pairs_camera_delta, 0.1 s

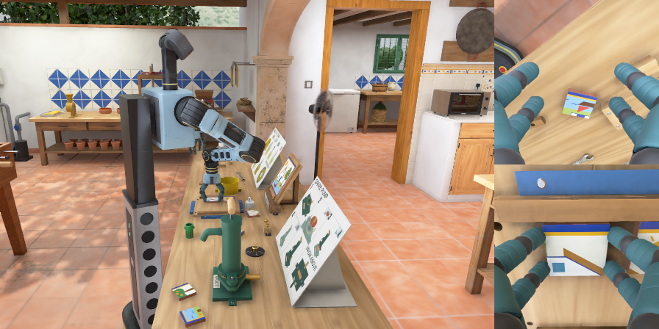R -171 166 1813, -1 96 28, 100 -1 7, 53, tips 19 -35 131, 19 34 131, -19 34 131, -19 -35 131. L -320 -89 2372, -1 96 28, 52 -23 83, 66, tips 19 41 131, 19 -41 131, -19 -41 131, -19 41 131. Base. Camera 706, 1 -96 -29

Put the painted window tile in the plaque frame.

R: position x=+0 y=+0 z=+0 rotation rx=-0.1 ry=+0.2 rz=-0.7 grip=+4 thumb thumb_x=+0 thumb_y=-3 thumb_z=+0 index index_x=+0 index_y=+3 index_z=+0 middle middle_x=+0 middle_y=+3 middle_z=+0 ring ring_x=+0 ring_y=-3 ring_z=+0 | L: position x=+0 y=+0 z=+0 grip=+1 thumb thumb_x=+0 thumb_y=+0 thumb_z=+0 index index_x=+0 index_y=+0 index_z=+0 middle middle_x=+0 middle_y=+0 middle_z=+0 ring ring_x=+0 ring_y=+0 ring_z=+0 | base forward=+0 left=+0 turn_left=+0.0
